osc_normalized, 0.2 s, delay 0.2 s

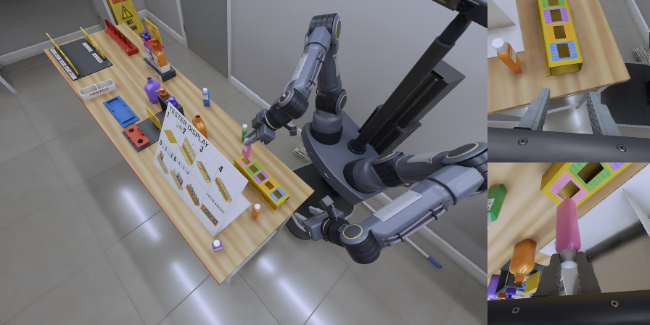R 533 -103 191, 50 -25 -83, 44 90 -1, 19. L 470 213 149, 0 -63 -78, -100 1 0, 46. Base. Camera 782 329 841, -25 -46 -85, -91 41 5

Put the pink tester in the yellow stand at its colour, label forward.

[-0.004, 0.000, -0.012, 0.000, 0.000, 0.000, 0.77, 0.000, 0.000, 0.000, 0.000, 0.000, 0.000, 0.17, 0.000, 0.000, 0.000]
